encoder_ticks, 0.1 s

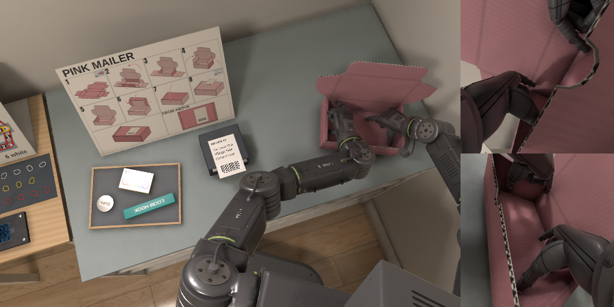R joints 57 27 -75 52 94 -41 -44, 624 -152 810, 1 1 -100, 61 79 2, 62, tips 15 -12 101, 13 89 104, 5 37 62, -9 33 56, -18 33 50. L joints 45 -4 -73 56 -26 -79 71, 612 0 844, 37 45 -81, -90 -2 -43, 52, tips 10 2 104, 13 -89 104, 5 -36 62, -8 -34 56, -18 -33 50. Torso joints 772. Base. Camera 110 186 1888, 29 7 -95, 26 -97 0
2700,2359,1200,2639,3116,1583,1550,62,15,-12,101,13,89,104,5,37,62,-9,33,56,-18,33,50,2563,1997,1214,2683,1756,1152,2853,52,10,2,104,13,-89,104,5,-36,62,-8,-34,56,-18,-33,50,772,0,0,2048

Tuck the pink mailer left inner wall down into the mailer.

2688,2343,1203,2603,3126,1582,1515,47,11,-6,102,14,76,107,5,37,63,-8,34,56,-18,32,50,2565,2000,1213,2683,1757,1157,2846,56,7,6,102,13,-89,104,5,-36,62,-9,-34,56,-18,-33,50,771,0,0,2048
